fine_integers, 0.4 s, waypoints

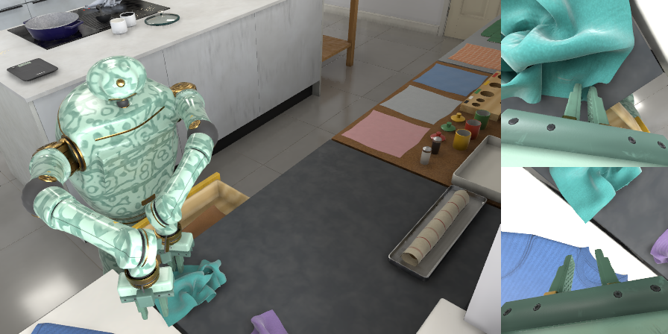R 690 -316 896, -1 0 -100, 63 77 -1, 35. L 544 -158 794, 0 0 -100, -82 -57 0, 12. Base. Camera 1297 -563 1734, -58 55 -60, 72 69 -6
68988,-31598,89575,-10551,-29528,96,3487,54442,-15789,79383,27830,-14551,-26,1170,0,0,0

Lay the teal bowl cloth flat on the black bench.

69028,-31562,89573,-10583,-29492,124,3487,54984,-15441,79200,27872,-14553,-23,573,16,-53,1
